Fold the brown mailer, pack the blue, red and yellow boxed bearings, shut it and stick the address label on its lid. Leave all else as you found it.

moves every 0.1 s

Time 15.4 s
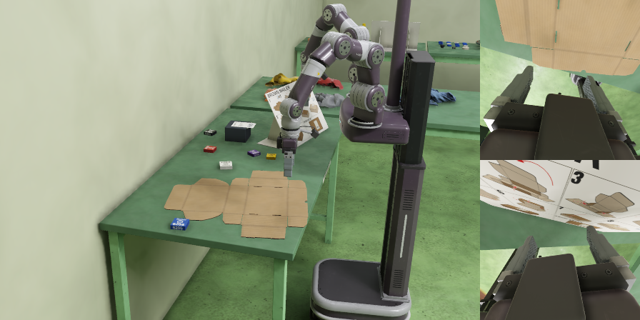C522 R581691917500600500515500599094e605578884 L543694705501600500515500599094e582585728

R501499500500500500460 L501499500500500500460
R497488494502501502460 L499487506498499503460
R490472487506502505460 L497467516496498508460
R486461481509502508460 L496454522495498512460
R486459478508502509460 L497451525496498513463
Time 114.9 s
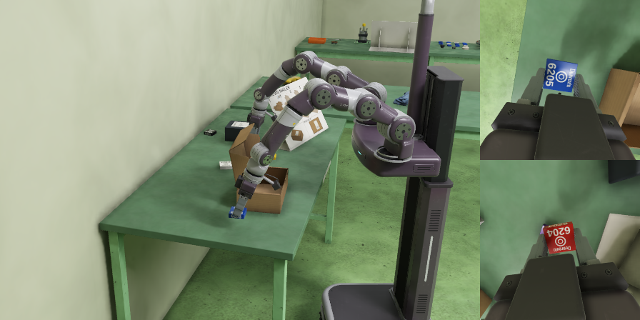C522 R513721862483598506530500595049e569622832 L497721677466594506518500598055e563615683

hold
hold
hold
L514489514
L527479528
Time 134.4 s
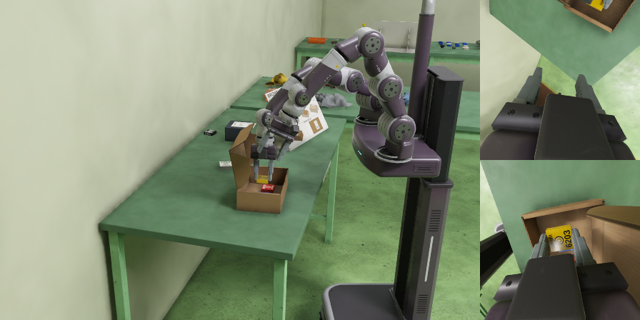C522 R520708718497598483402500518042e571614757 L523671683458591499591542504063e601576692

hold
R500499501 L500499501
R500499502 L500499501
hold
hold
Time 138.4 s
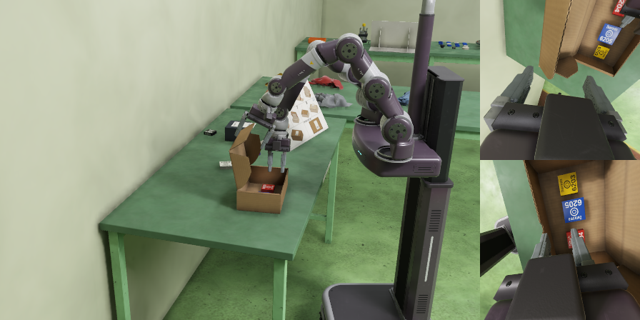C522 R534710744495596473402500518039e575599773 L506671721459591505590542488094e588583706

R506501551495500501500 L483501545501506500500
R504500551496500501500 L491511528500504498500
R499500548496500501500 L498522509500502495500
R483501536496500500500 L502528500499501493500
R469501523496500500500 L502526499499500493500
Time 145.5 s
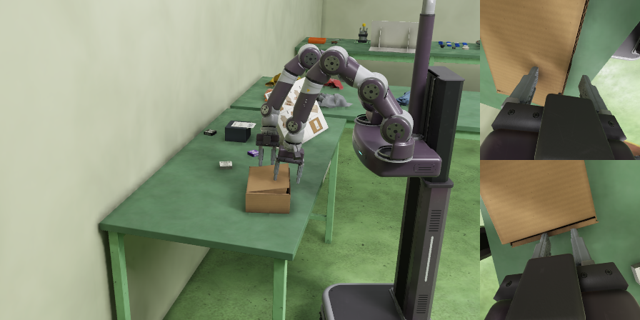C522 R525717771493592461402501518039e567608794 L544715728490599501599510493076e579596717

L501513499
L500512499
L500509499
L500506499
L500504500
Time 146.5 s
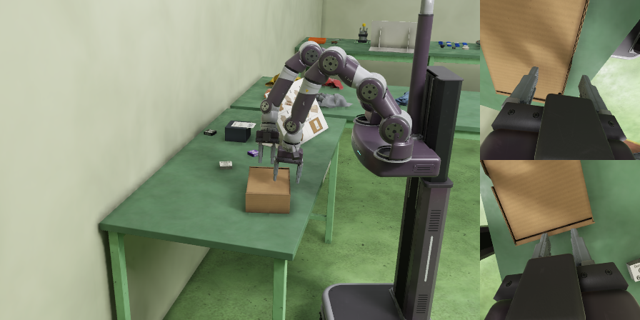C522 R525712771493592461402500518039e569605793 L543713728491600501599509493076e579596716

R502484500 L502483500
R501494500 L501494500
hold
hold
R510495513 L501481500
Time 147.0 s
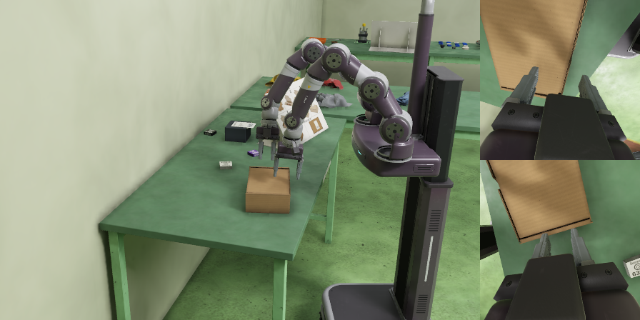C522 R525709771493592461402500518039e571602793 L543711728491600501599509493076e581593716

R521489527 L502464500
R525487532 L503471500
R525488532 L502490500499500500500
R523489532
R523489532
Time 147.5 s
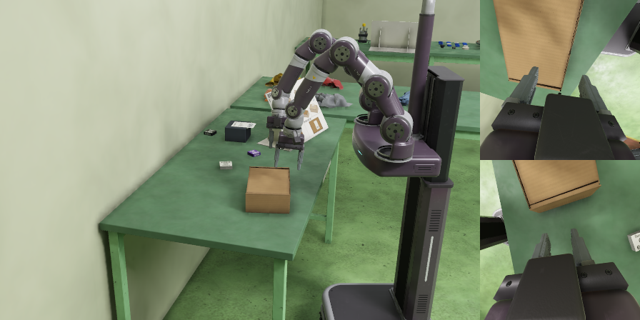C522 R537703789492592461402500518039e579594803 L544701728491600500599509493076e587587714

R524489532
R524489530
R516493518
R506497506
hold
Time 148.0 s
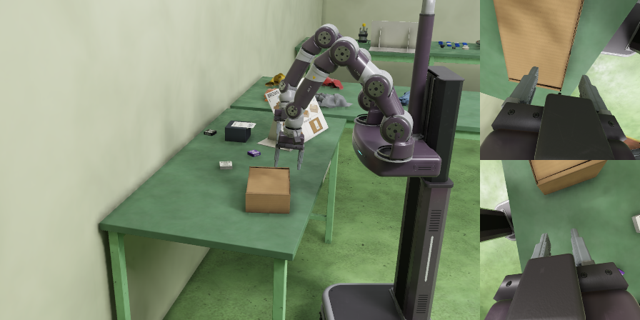C522 R545699799493592461402500518039e586590809 L544701728491600500599509493076e587587714

hold
L501499499 B500500499
B502498493
B504495481
B507492468
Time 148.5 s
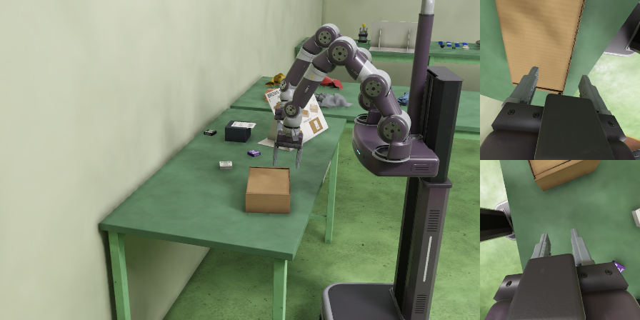C522 R545699802492592462402500520039e587590812 L543700731491600501599509491076e585587716

B510489455
R501500501 B513486444
B514483436
B515481430
B516481426
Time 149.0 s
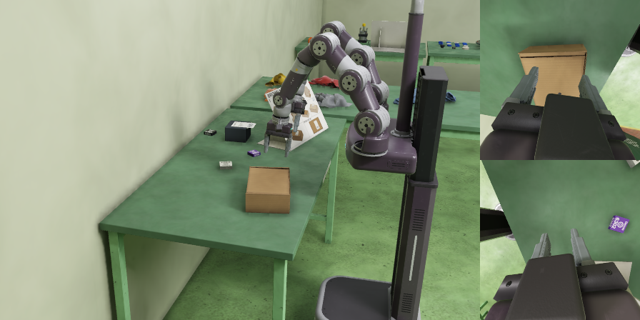C522 R553700832484592464409500541039e596590832 L535701763492600503595509470076e574587739

B516481425
B516481427
B515482432
B513485439
B511487448
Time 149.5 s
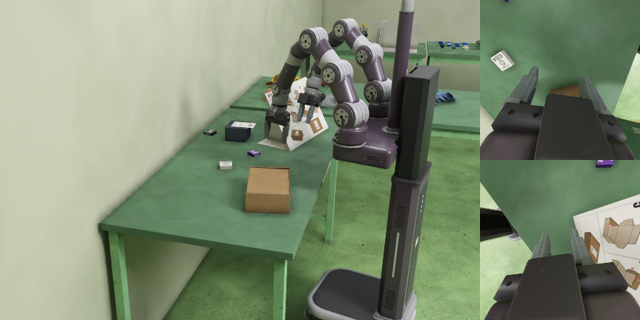C522 R574700867475592470424500565039e613590853 L537701805493600504583509444076e568587769

B509490459
L500499498 B506493472
B503496486
hold
hold
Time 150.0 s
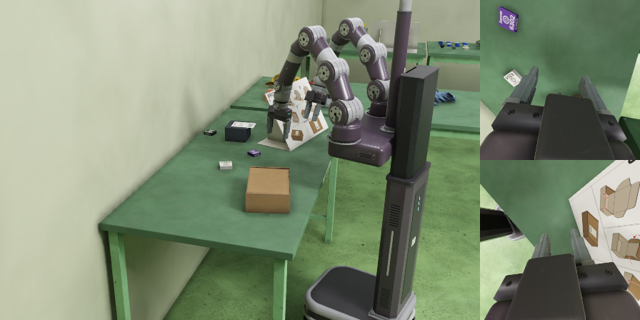C522 R581699874473592472429500570039e620590859 L540701816493600505578509438076e568587779

hold
hold
hold
L493501516506504504479
L486502532512508508500
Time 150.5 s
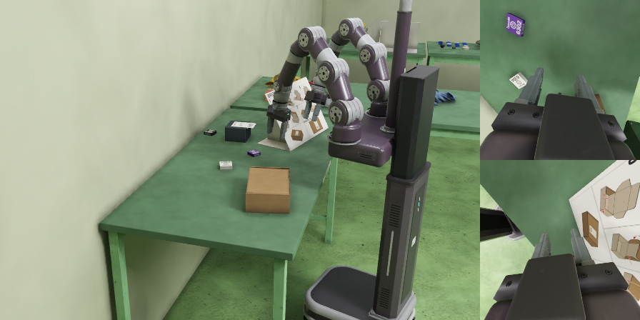C522 R580700874473592472429500570039e620590859 L538701818491599509577513437059e567588780

L483502538514509509500
L483502539513509510500
L483501539513508512500
L483501539513508512500
L484501538513508512500
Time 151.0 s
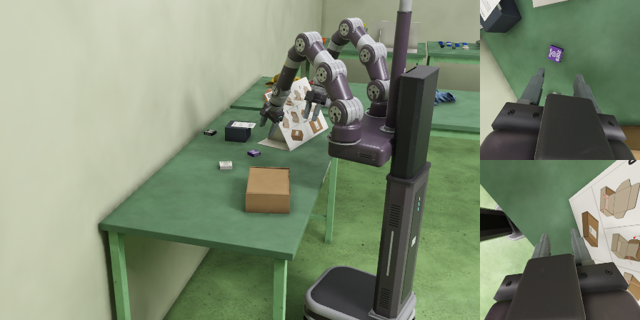C522 R580700874473592472429500570039e620590859 L528702842475590536559544432055e565594786

L483500538513508512500
L483500538514508512500
L484500537514509510500
L489500531513509506500
L492500523511508504500
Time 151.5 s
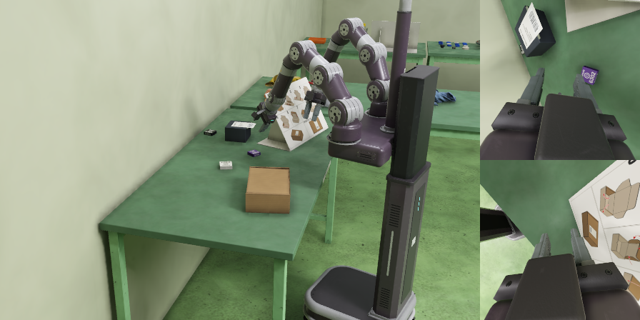C522 R580700874473592472429500570039e620590859 L520703860469575558542566437055e561603792

L493499519509507503500
L494499518509507503500
L494499518509507503500
L493499518508506503500
L493500518508506503500
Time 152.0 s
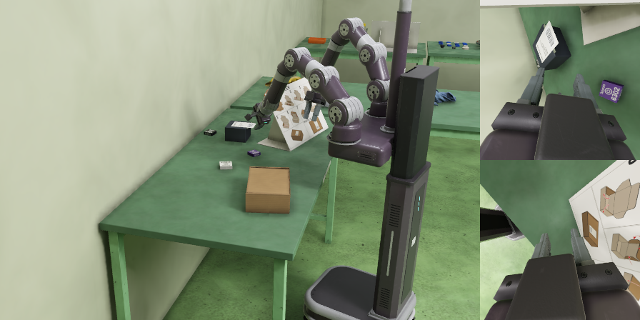C522 R580700874473592472429500570039e620590859 L516703872474562574529578444055e556611795

L493500519509507504500
L491499526511508506500
L487499533513508508500
L486499536515509509500
L487499533514509508500
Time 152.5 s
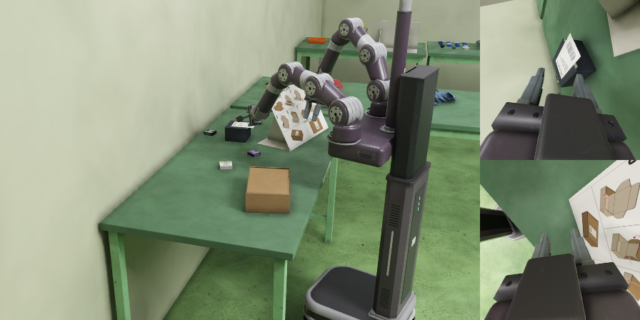C522 R580700874473592472429500570039e620590859 L510704889480541589511591460055e550626799

L492499519509506505500
hold
L501498499
hold
hold
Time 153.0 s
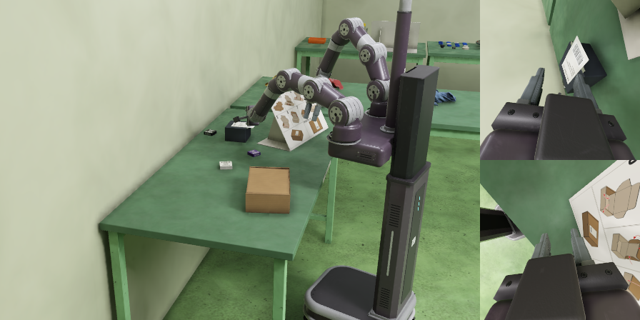C522 R581699874473592472429500570039e620590859 L509703892482536592507593465055e549633801

hold
L500499498
hold
hold
hold
L510508499505499501495
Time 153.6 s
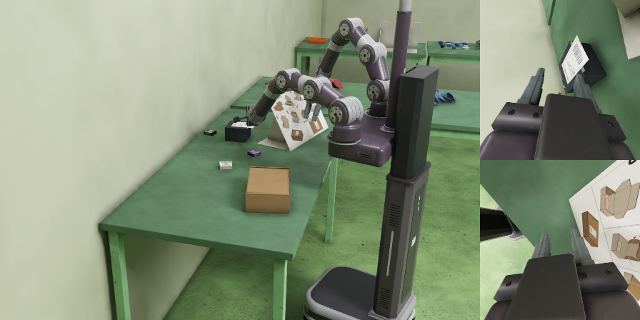C522 R581700874473592472429500570039e620590859 L509704892482536592507593465055e548633800

L518517500510499502500
L520522502512499503500
L517522504512499503495
L511524508511499503500
L505522512511499502495
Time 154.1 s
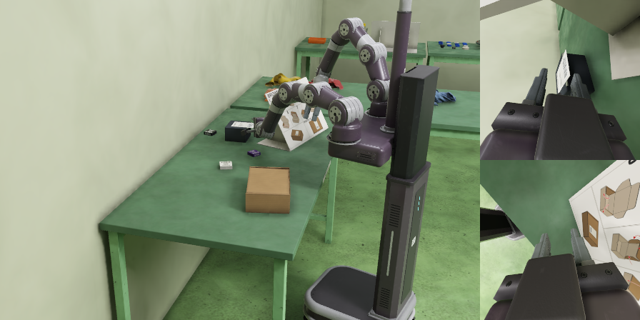C522 R581700874473592472429500570039e620590859 L517715895479517596503599483045e552650804

L501514515507499501500
L498505515
L497500512
L498499507
L499498503
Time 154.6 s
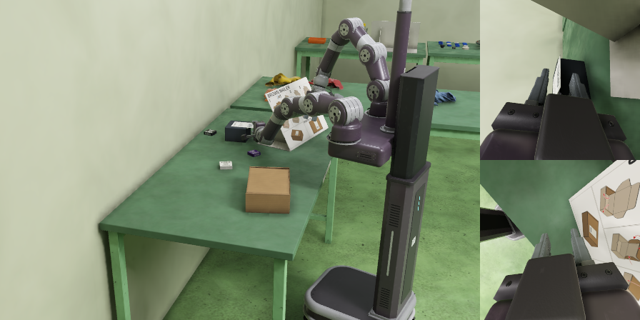C522 R581700874473592472429500570039e620590859 L516719903479511597502599490040e554664805

hold
hold
L501498498501500500495
hold
L500499499
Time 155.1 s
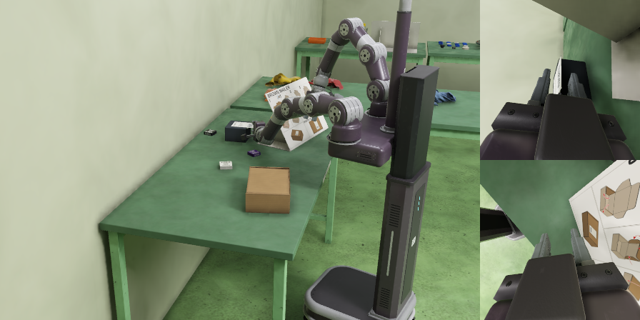C522 R581700874473592472429500570039e620590859 L516719903478510597502599490035e555664805

L500499499500500500495
hold
L500498498500500500495
hold
L501499499500500500495
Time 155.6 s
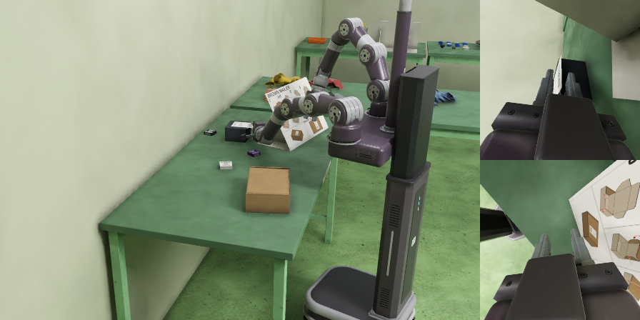C522 R580700874473592472429500570039e620590859 L516719903478510597502599490025e554664805

L501499499
L500499499500500500495
hold
L501498498500500500495
L501498498
